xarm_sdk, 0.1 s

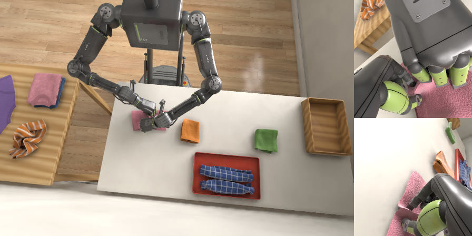R 431 7 19, 24 2 -97, -6 100 1, 11, tips 14 21 124, 17 51 125, 7 44 74, -10 40 66, -22 39 59. L 512 9 20, 0 1 -100, -5 100 1, 3, tips 15 -34 124, 15 -61 126, 7 -44 74, -10 -40 66, -21 -39 59. Base. Camera 782 201 1125, -29 -3 -96, -11 99 0
right.set_servo_cartesian([430.6, 6.8, 18.9, 179.6, 13.8, -176.9])
right.set_gripper_position(96)
right.move_thumb(14.4, 21.4, 124.4)
right.move_index(16.7, 50.7, 125.4)
right.move_middle(6.5, 43.7, 74.4)
right.move_ring(-10.0, 40.2, 66.0)
right.move_little(-21.6, 38.9, 59.4)
left.set_servo_cartesian([512.2, 9.5, 19.9, 179.7, 0.1, -177.1])
left.set_gripper_position(27)
left.move_thumb(14.9, -34.3, 124.4)
left.move_index(15.4, -60.9, 125.5)
left.move_middle(6.6, -43.7, 73.8)
left.move_ring(-9.8, -40.0, 66.2)
left.move_little(-21.4, -39.3, 59.2)
base.move(0.0, 0.0, 0.0)

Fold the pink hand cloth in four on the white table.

right.set_servo_cartesian([430.7, 4.5, 13.9, 179.8, 13.6, -176.9])
right.set_gripper_position(0)
right.move_thumb(17.3, 50.6, 115.8)
right.move_index(21.8, 25.9, 112.8)
right.move_middle(6.5, 43.7, 71.4)
right.move_ring(-9.9, 40.2, 63.0)
right.move_little(-20.5, 39.9, 57.4)
left.set_servo_cartesian([511.6, 10.1, 15.6, 179.4, 0.0, -177.2])
left.set_gripper_position(0)
left.move_thumb(18.4, -63.9, 111.4)
left.move_index(20.9, -30.7, 111.5)
left.move_middle(6.6, -43.7, 71.4)
left.move_ring(-9.8, -40.0, 63.7)
left.move_little(-20.4, -39.3, 56.2)
base.move(0.0, 0.2, 0.0)
